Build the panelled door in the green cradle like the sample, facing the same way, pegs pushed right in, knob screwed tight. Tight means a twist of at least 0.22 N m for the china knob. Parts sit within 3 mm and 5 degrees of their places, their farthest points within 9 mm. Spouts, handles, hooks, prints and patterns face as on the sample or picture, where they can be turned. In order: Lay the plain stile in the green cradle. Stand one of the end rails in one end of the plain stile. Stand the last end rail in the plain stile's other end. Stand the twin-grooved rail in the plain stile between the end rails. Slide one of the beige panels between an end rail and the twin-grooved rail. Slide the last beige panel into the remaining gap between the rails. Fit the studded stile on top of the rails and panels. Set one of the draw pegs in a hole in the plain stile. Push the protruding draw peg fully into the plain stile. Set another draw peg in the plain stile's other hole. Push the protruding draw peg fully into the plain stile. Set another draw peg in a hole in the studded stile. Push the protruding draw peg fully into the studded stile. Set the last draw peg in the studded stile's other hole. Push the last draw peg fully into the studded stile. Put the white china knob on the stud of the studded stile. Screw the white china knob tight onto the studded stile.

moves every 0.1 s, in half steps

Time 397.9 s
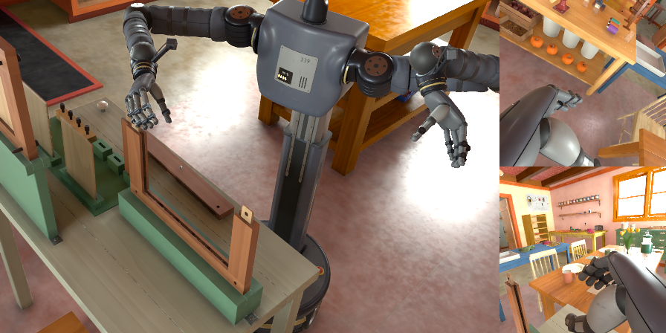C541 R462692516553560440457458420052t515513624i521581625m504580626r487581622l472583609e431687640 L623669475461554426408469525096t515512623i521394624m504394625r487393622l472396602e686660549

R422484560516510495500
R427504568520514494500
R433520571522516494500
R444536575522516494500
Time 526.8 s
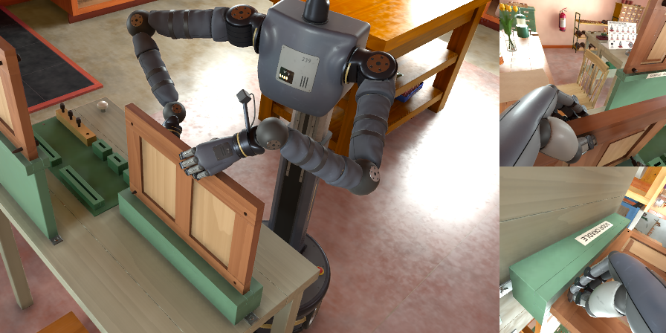C541 R453768542435538434576531443000t517546624i526555627m505550625r490541561l479540555e432693641 L485703492451570552576506564018t517469624i523435626m504436624r487438621l474440609e593714498

R453496465
R455496465
R455496467t498502500m501499499
hold
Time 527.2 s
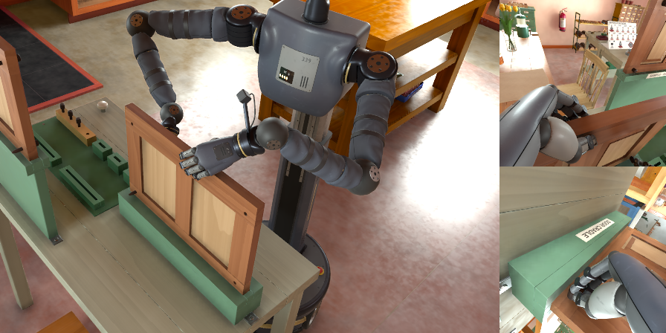C541 R452768541435538434576531443000t517546623i526555627m505550625r490541561l479540555e431693640 L485703492451570551576506564018t517469624i523435626m504436624r487438621l474440609e593714498

R462498475
R462498475
Rt499501499m499499500
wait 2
R460496473
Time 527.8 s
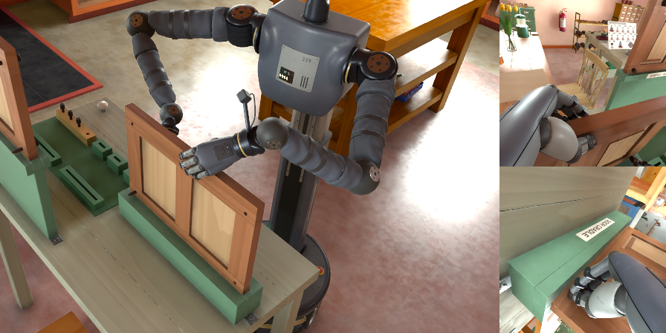C541 R451768540435538434576531443000t517546623i526554626m506550625r490541561l479540555e431693640 L485703492451570551576506564018t517469624i523435626m504436624r487438621l474440609e593714498

R458496471
R458496471
hold
R460498473t498502500m501499499
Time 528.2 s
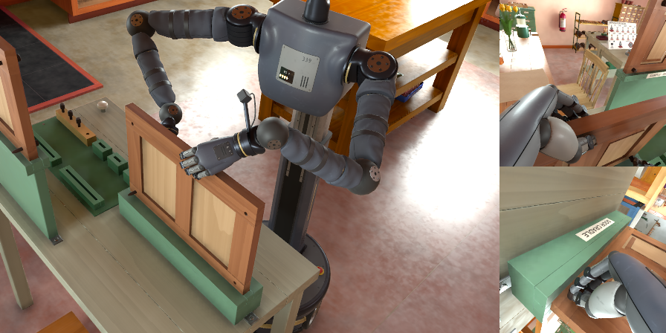C541 R451768540436538434577531444000t517546623i526554626m505550625r490541561l479540555e431693640 L486703493451570551576506564018t517469624i523435626m504436624r487438621l474440609e593714498

R466498479
R477498488e499500492
R490500497t499501499m499499500
R502500506m499499500
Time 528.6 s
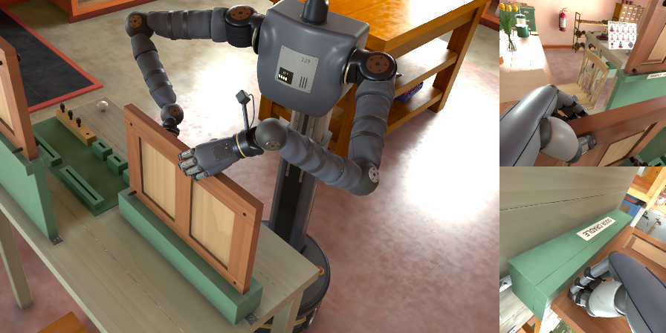C541 R451768540434536434575531442000t517546624i526555626m506550625r490541561l479540555e431693639 L485703492451570552576506564018t517469624i523435626m504436624r487438621l474440609e593714498

R515500515r500500501l500500501
R524500520
R521500518r500501500l500499500
R513498511r500500499l501500499
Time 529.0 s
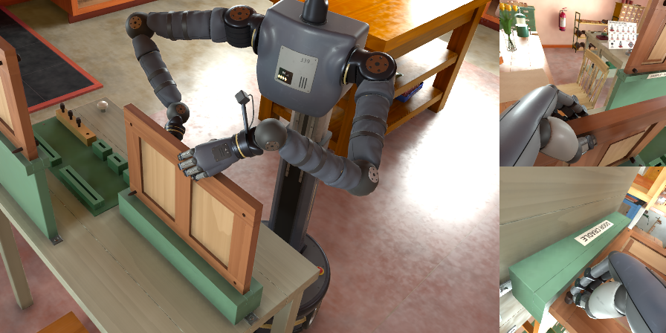C541 R455768543433535434574532441000t516545624i525553626m505550625r490541561l478540556e432694641 L485703491451570552576506564018t517469624i523435626m504436624r487438621l474440609e593714498

R504500504
hold
hold
R501500508498506498500t499502499i499496499
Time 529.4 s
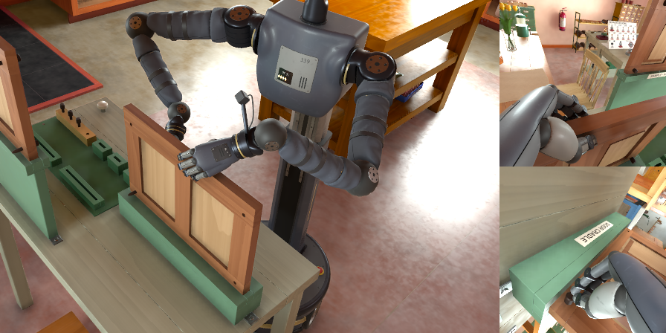C541 R455768544433535435574532441000t516545624i525552626m505550625r490541560l479540555e432694641 L485703491451570552576506564018t517469624i523435626m504436624r487438621l474440609e593714498

R499500516496512494500t499496500i500502500m500505500r500500501l500500501
R496500526493518490500t499485501i501512501m501515501r500500502l501499503
R489498535493522486500t499478501i501516500m501520501l501498503
R481496542491526485500t499481501i499517500m500517501r500500502l500499503
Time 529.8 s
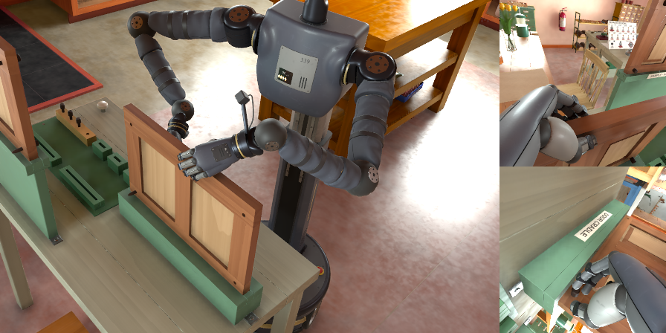C541 R454768551427538443567523430023t515528624i525565626m506566626r490541562l479539557e433695645 L485703491451570552576506564018t517469624i523435626m504436624r487438621l474440609e593714498

R473496546491528483500t500489500i498510499m500509500r500500502
R465496547489530481500r500500502
R457494547488530479500t500499500r500500502l500500501
R452494548490528479500
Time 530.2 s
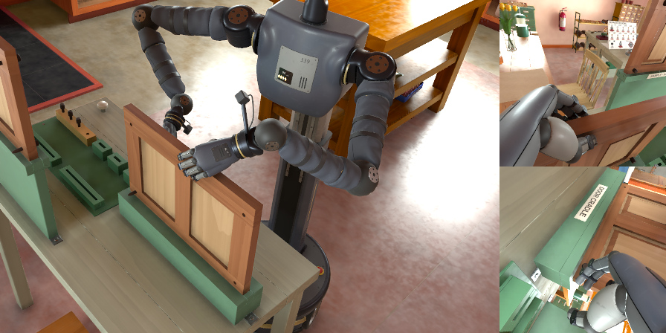C541 R447767560422544454554510417036t515521624i523572625m506572626r490541565l478539559e435693654 L485703491451570552576506564018t517469624i523435626m504436624r487438621l474440609e593714498

R448494548490526479500r500499501
R443496546490526479500
R441496547492526477500
R441494545492526477500
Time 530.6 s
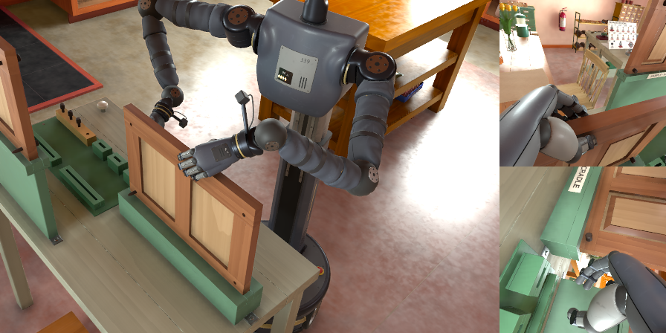C541 R434767572423555468536495407036t515521625i523572625m506572626r490540566l478539559e438687664 L485703491451570552576506564018t517469624i523435626m504436624r487438621l474440609e593714498

R441494545492526477500
R441496545492526477500
R441496545492526475500
R441496543494526474500
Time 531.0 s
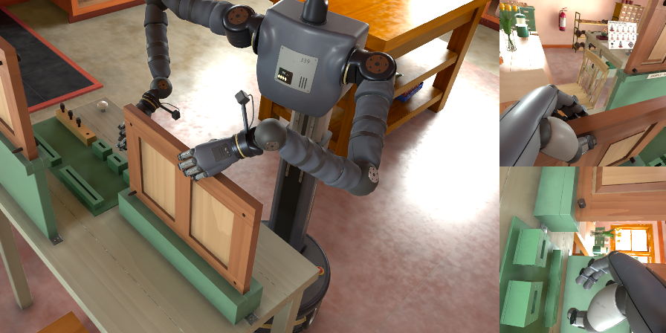C541 R422766582429567478515484402036t515521625i523572625m506572626r490540566l478539559e442681673 L485703491451570552576506564018t517469624i523435626m504436624r487438621l474440609e593714498

R441498543494526474500
R443500542494524474500e521488533
R443500542494524474500
R445500542496524474500
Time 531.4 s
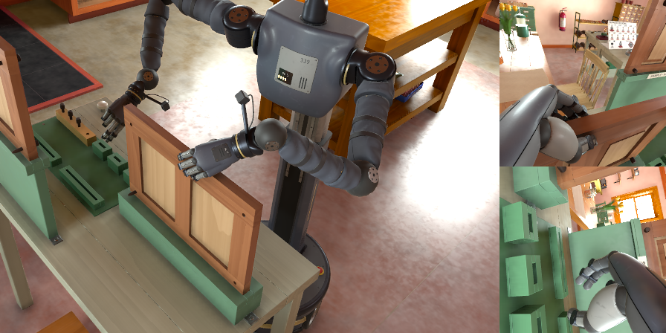C541 R410766591440579487494479402036t515521625i523572625m506572626r490540566l478539559e447678679 L485703492451570552576506564018t517469624i523435626m504436624r487438621l474440609e593714498

R445502544496526474500
R447502544496526474500
R447502544496524474500
R449504542496524474500
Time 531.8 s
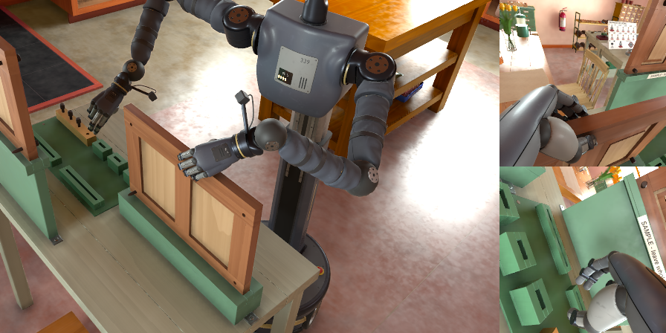C541 R401767600453588493475480405036t515521625i523572625m506572626r490540566l478539559e449676682 L485703491451570552576506564018t517469624i523435626m504436624r487438621l474440609e593714498

R449506544498526474500
R449508546498526474500
R451508546498524476500
R453508544498524476500
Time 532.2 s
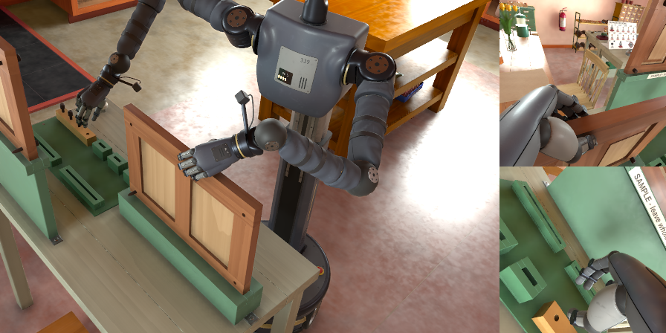C541 R389769611472596499452485413036t515521625i523572625m506572626r490540566l478539559e448673680 L485703491451570552576506564018t517469624i523435626m504436624r487438621l474440609e593714498

R455510544498524476500
R461510539498522478500 Lt503468487i498517495r500503499l499502500
R465510535498520480500
R469510534498518480500
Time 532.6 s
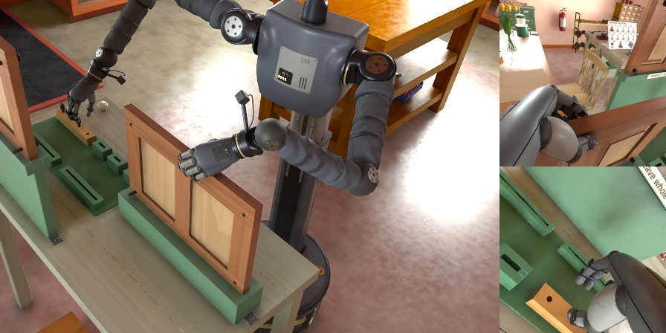C541 R383771618486599501439492421036t515521625i523572625m506572626r490540566l478539559e444668674 L485703491451570552576506564018t517469624i522435626m504436624r487438621l473440609e593714498

R471510534499518482500 Lt503468486i499517494l500503499
R472510532499516484500
R478508526499512486500
R487504517499508490500
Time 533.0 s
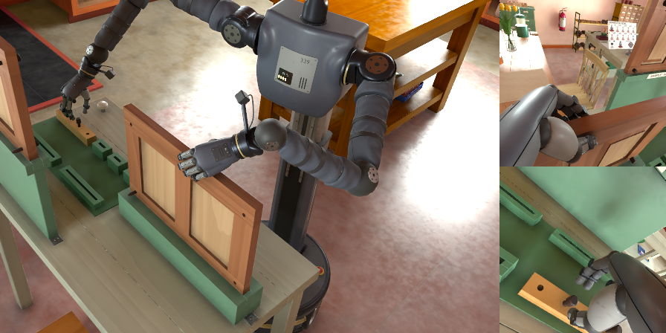C541 R377773625500600500429500429036t515521625i523572625m506572626r490540566l478539559e440666666 L485703491451570552576506564018t517469624i522435626m504437624r487438621l473440609e593714498

R495502508
hold
hold
R500508500t500501500i500499500m500499500
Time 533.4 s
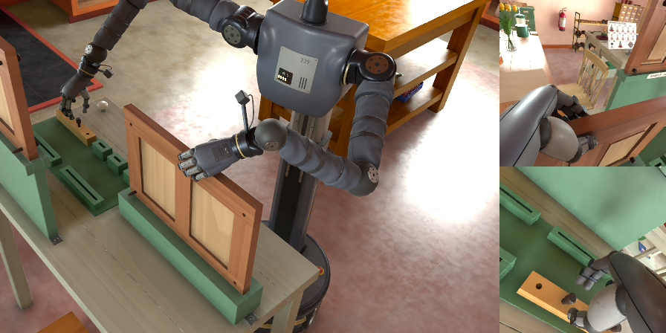C541 R377773625500600500429500430036t515521625i523572625m506572626r490540566l478539559e440666666 L485703491451570552576506564018t517469624i522435626m504437624r487438621l473440609e593714498

R500516500t500506499i500497499m500497499
R498524500500502502500t500503500i500497500m500497500
R498528500t500504499m500498499
R500526500t500500501m500499500
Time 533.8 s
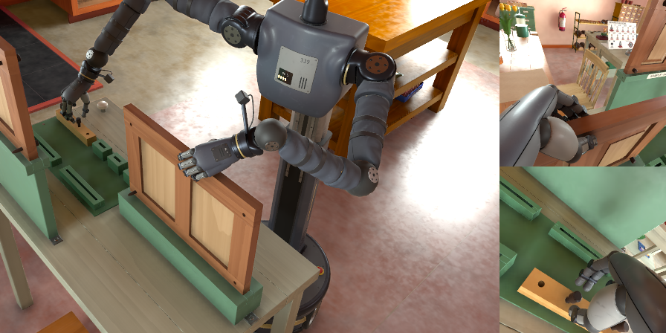C541 R377778625500600500428500431028t515526624i523569625m506569625r490540566l478539559e439670666 L485703491451570552577506564018t517469624i522435626m504437624r487438621l473440608e593714498

R500518500
Rt500499500
hold
Lt502468486r500503499l501502499
hold
Rt500504500i500496500m500496500
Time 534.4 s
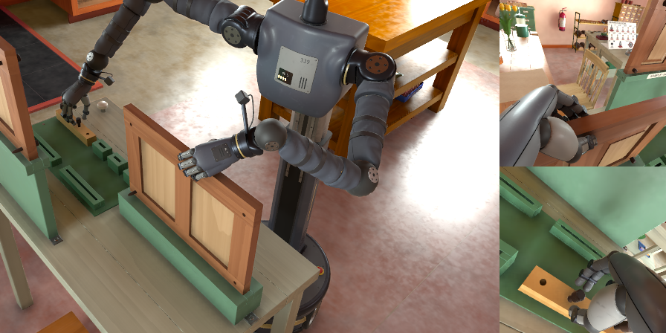C541 R377780626499600500428500431029t515525624i523569625m506569625r490540566l478539559e439672667 L485703491451570552576506564018t517469624i522435626m504437624r487438621l474440608e593714498

Ri500495500m500495500
Rt500504500i500495500m500495500 Ll500501500
Rt500504500i500495500m500495500
Ri500495500m500495500
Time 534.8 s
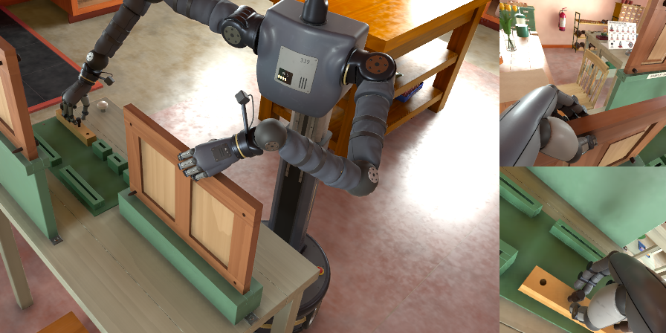C541 R377780625499600500428500431020t515529624i523564626m506563625r490540566l478539559e439672667 L485703491451570552576506564018t517469624i522435626m504437624r487438621l474440608e593714498

Rt500503500i500494500m500495500
Rt500504500i500494500m500495500
Rt500501500i500494500m500495500
Rt500502499i500498499m500499499
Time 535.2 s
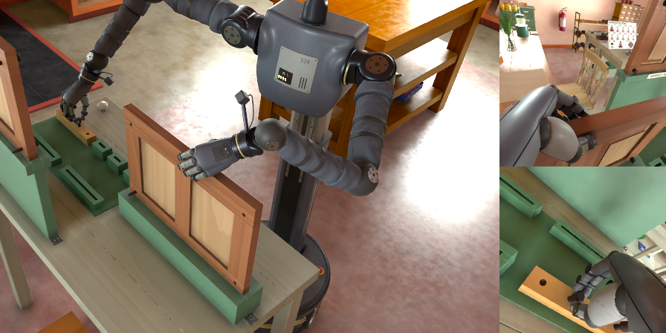C541 R377779625499600500428500431011t515531625i524558626m506558626r490540566l478539559e439672667 L485703491451570552576506564018t517469624i522435626m504437624r487438621l474440608e593714498

Rt500507498i499497498m500498498r500500499l501500499
Rt501513496i499496498m500497498r500500497l501500497
Rt501514496i499494498m500495498
Rm500494498r500500497l501501497
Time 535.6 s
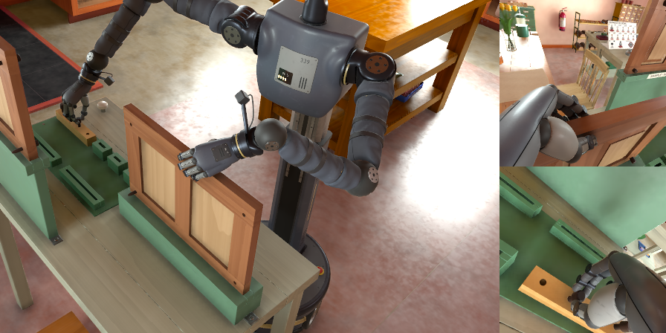C541 R377780625499600500428500431010t515533624i524558626m506558625r490540563l479539557e439672667 L485703491451570552576506564018t517469624i522435626m504437624r487438621l474440608e593714498

Rt501511497i498493498r500500497l501501497
hold
Rr500500497l500500498
hold
Rr500501497l500500498
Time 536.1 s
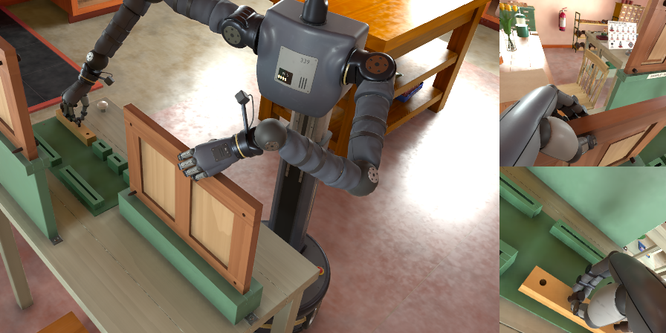C541 R377780625499600500428500431009t515533624i523557626m506557625r490540559l479540554e439672667 L485703491451570552576506564018t517469624i522435626m504437624r487438621l474440608e593714498

R500496500
R500488500
R500480500r500501499l500501499
R500474500
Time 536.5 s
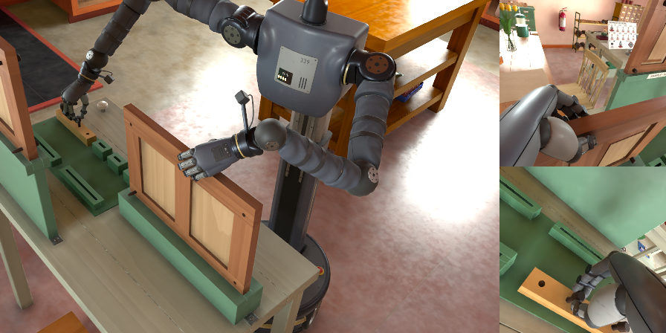C541 R377777625499600500428500431009t515533624i523557626m506557625r490541557l479540552e440670666 L485703491451570552576506564018t517469624i522435626m504437624r487438621l474440608e593714498

R507472491502498502500
R519468481504494506500r499501499l500501499
R535468465507492510500
R548468450507488514500
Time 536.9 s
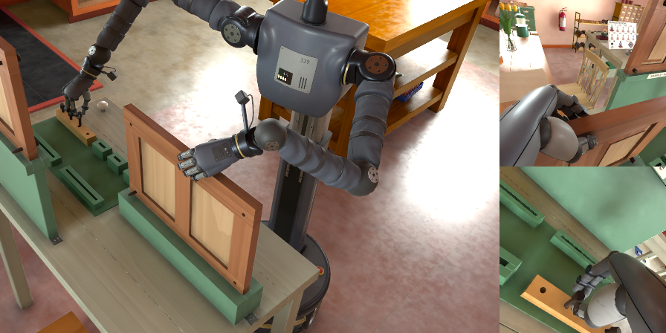C541 R380771622495600503430499428009t515533624i523557626m506557625r490542556l478541551e441663667 L485703491451570552576506564018t517469624i522435626m504437624r487438621l474440608e593714498

R561470437509484517500
R569470429512482521500e511480511
R575470426512480523500e504486500
R576472424512480523500e500490494
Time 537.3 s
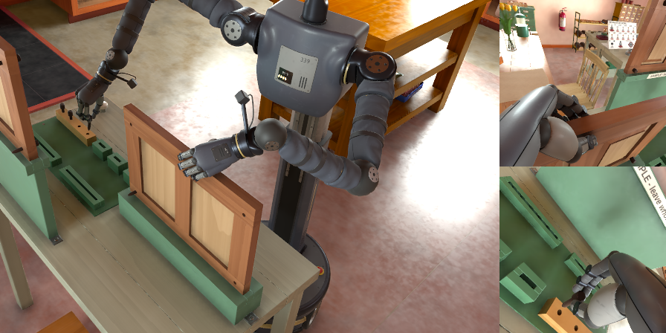C541 R394764607480597509441495420009t516533624i523556626m506557625r490542556l478542551e444658669 L485703491451570552576506564018t517469624i522435626m504437624r487438621l474440608e593714498

R577476426512478523500e493502488
R577476428512478523500
R577478426512478523500
R579480428514478523500
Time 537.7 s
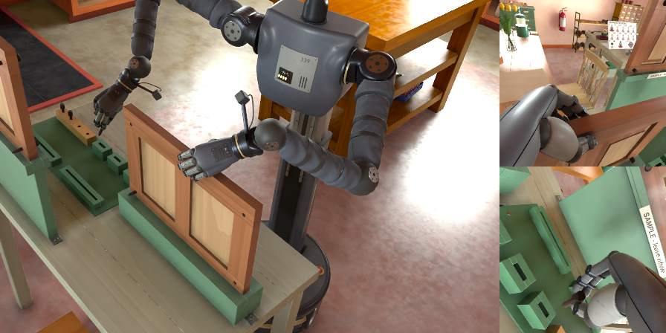C541 R410758592461591513455493411009t516533624i523556626m506557625r490542556l478542551e442661667 L485703491451570552576506564018t517469624i522435626m504437624r487438621l474440608e593714498

R579482430514478523500
R579482430512478523500
R579484430512478523500
R579486432514476523500
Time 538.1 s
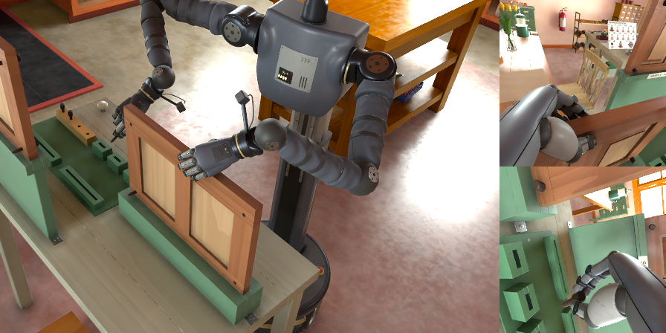C541 R426754577444582513471496404009t516533624i523556626m506557625r490542556l478542551e439687667 L485703491451570552576506564018t517469624i522435626m504437624r487438621l474440608e593714498

R579488434514476523500
R583490431514476523500
R585492431514474525500
R585494431514474525500
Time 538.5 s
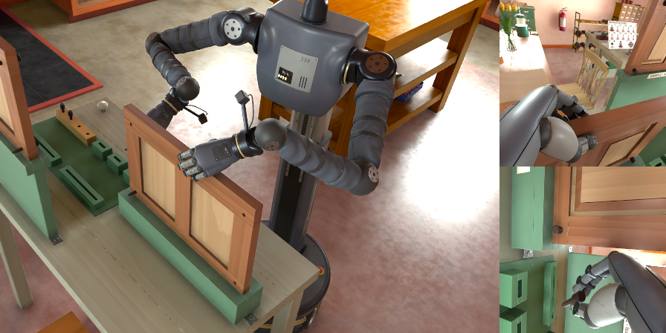C541 R441751564431572510487501401009t516533624i523556626m506557625r490542556l478542551e445721654 L485703492451570552576506564018t517469624i522435626m504437624r487438621l474440608e593714498

R583496431514474523500
R583498433514474521500i500495498m499493497r500501500e529566402
R583500433512474521500e531552403
R583504435512474521500e535544409
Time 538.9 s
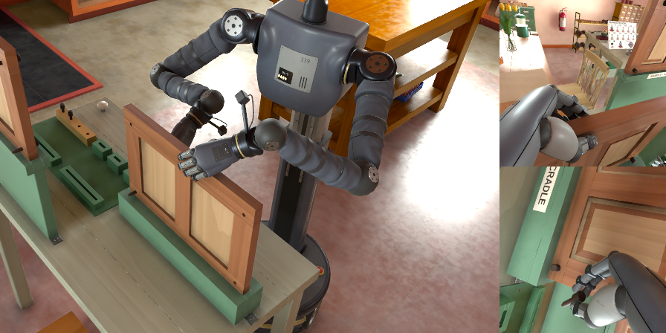C541 R460750548417556501507511401009t516533624i524556625m506557625r490543556l478542551e452736633 L485703491451570552576506564018t517469624i522435626m504437624r487438621l474440608e593714498

R583506435512472521500e537536413
R581506436510472521500e538528417
R581508436510474519500e540522421
R581512436510474519500e542516425
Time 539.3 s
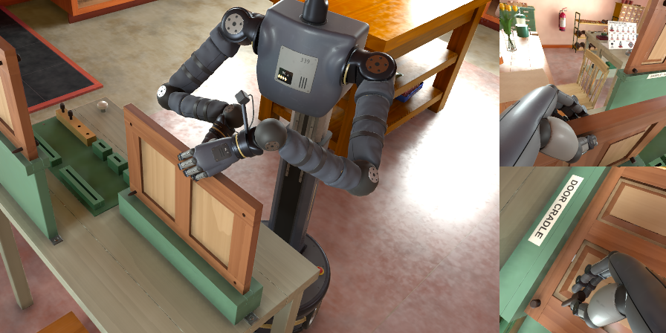C541 R478751533411543488523522405008t516533624i524556625m506557625r490543556l478542551e460743615 L485703491451570552576506564018t517469624i522435626m504437624r487438621l474440608e593714498

R581514436508472519500e541510431
R579518436508472519500
R577518434508474519500
R577520434507474517500
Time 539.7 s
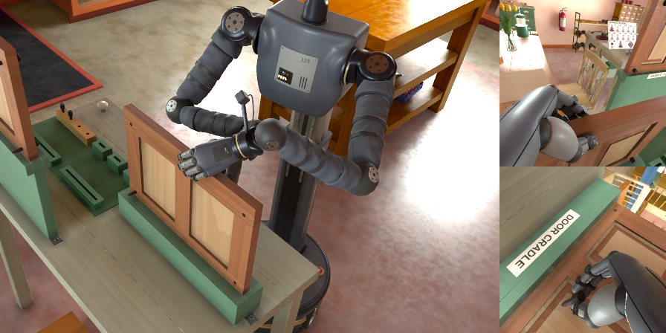C541 R495754519409530473537532413008t516533624i524556625m506557625r490543556l478542551e470745600 L485703491451570552576506564018t517469624i522435626m504437624r487438621l474440608e593714498

R577522434505474518500
R575524434505474518500
R573528434505474518500e540490447 Lt501468486
R571528432503474518500e538486449
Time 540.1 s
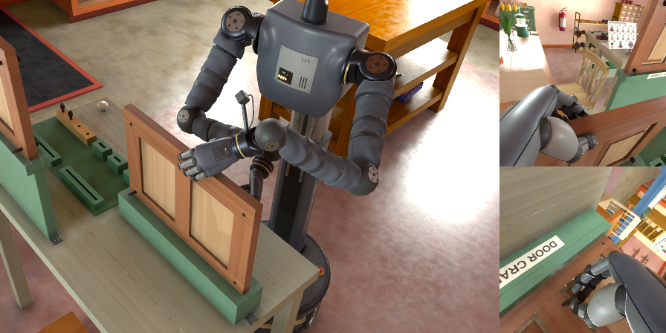C541 R511758504412519457547541422008t516533624i524556625m506557625r490543556l478542551e479744588 L485703491451570552576506564018t517469624i522435626m504437624r487438621l474440608e593714498

R569530433503474518500e543488453
R569532433503474516500e547488454
R567534431503474516500
R563534429503476516500
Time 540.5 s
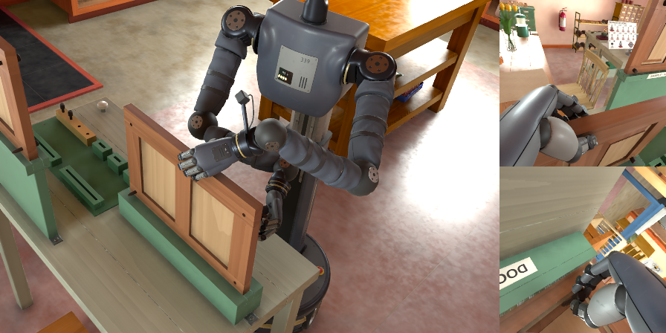C541 R526764489419509442554550432008t516533624i524556625m506557625r490543556l478542551e489742578 L485703491451570552576506564018t517469624i522435626m504436624r487438621l474440608e593714498

R555534432501478514500
R545530436501480512500
R528524448501486510500
R515516461502490506500
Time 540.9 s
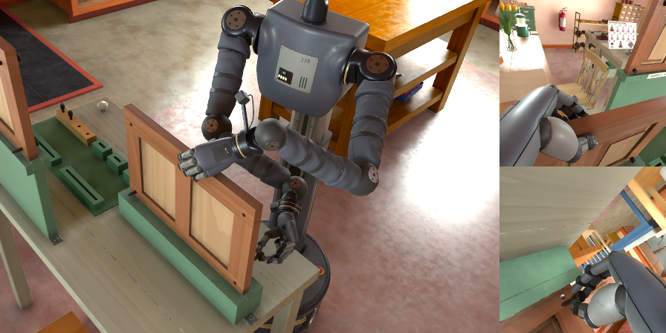C541 R536770476426502433557556439008t516533624i524556625m506557625r490543556l478542551e500738571 L485703491451570552576506564018t517469624i522435626m504436624r487438621l474440608e593714498

R502510476502494502500
R495504486
hold
hold
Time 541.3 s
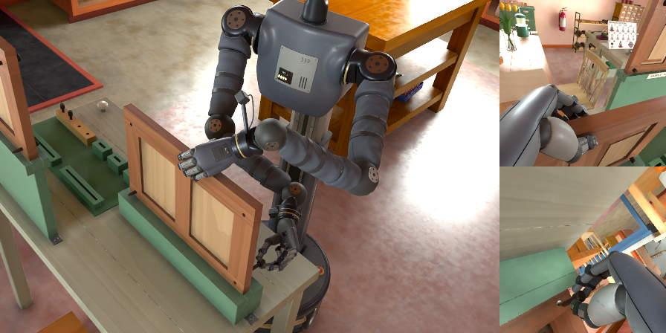C541 R537771471428501430557557442008t516533624i524556625m506557625r490543556l478542551e502737570 L485703491451570552576506564018t517469624i522435626m504437624r487438621l474440608e593714498

hold
R494500496502498498500
R491502493
R489502489504498496500
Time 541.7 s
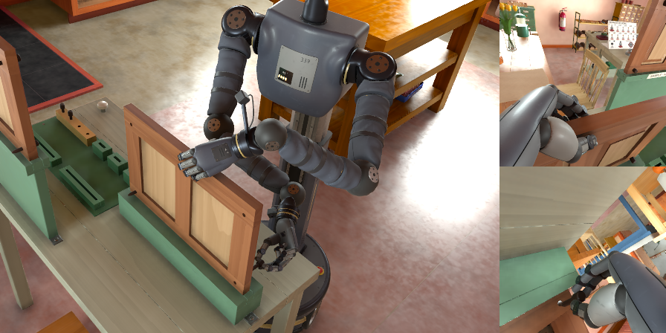C541 R536771471429502430559557443008t516533624i524556625m506557625r490543556l478542551e501737570 L485703491451570552576506564018t517469624i522435626m504437624r487438621l474440608e593714498

R489502489504498496500
R487500489
R487500489
R487500489
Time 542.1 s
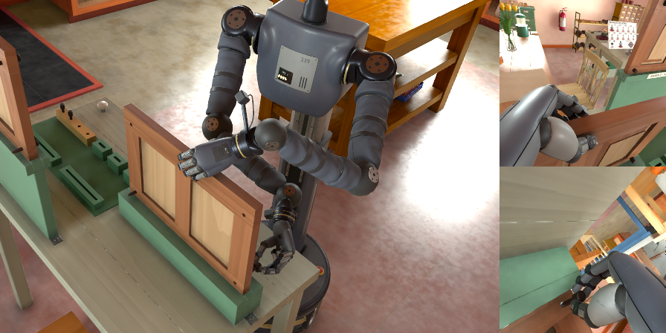C541 R534772468430505429560557444008t516533624i524556625m506557625r490543556l478542551e500736569 L485703491451570552576506564018t517469624i522435626m504436624r487438621l474440609e593714498

R485500489
R487500491
R492500495
R498500500
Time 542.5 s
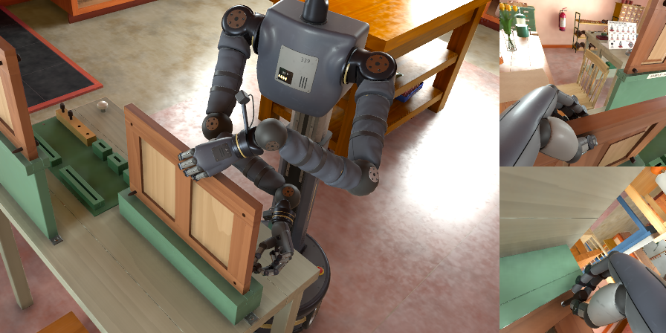C541 R533772467430505429560557444008t516533624i524555625m505557625r490543556l478542551e499736569 L485703492451570552576506564018t517469624i522435626m504436624r487438621l474440609e593714498

R500500504
hold
Rt499512497i498497499m500493497
hold
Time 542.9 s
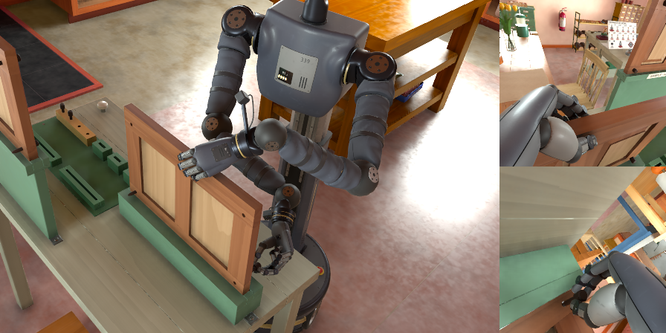C541 R533772468430504429560557444008t516533624i524556625m505557625r490543556l478542551e499736569 L485703491451570552576506564018t517469624i522435626m504436624r487438621l474440609e593714498

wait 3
Rt500506498i500498499m500496498
Rt500500499i501500500m500499500
Rt500498500i500501500m500501500
Rt500497500i499503500m500503500
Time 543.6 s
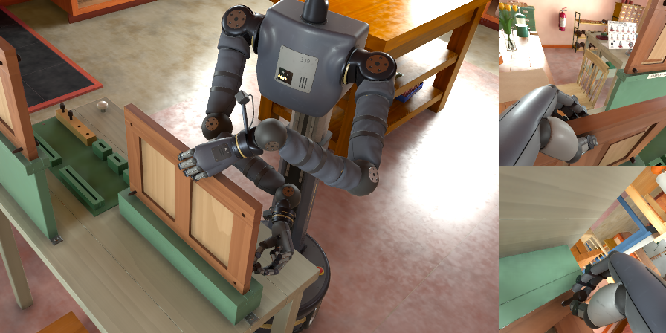C541 R533772468430504429560557444011t516532624i524557625m505558626r490543556l478542551e499736569 L485703491451570552576506564018t517469624i522435626m504436624r487438621l474440609e593714498

Rt500497500i500504500m500504500
R500500500t500495500i500508500m500508500r500499502l500499501
Rt499497500m500506500r500497503l501498505
Rt499499500i500504500m501503500r500498506l500499504
